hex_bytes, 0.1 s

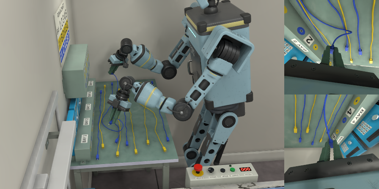R -200 808 1887, -48 85 20, -70 -23 -68, 11. L -167 899 1473, -39 88 -26, 82 20 -53, 11. Base. Camera 982, -1 46 89, 100 2 0

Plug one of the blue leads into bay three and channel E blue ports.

7EB8A573C7318356F4FFF8E57117D68C3845904FFF800800800
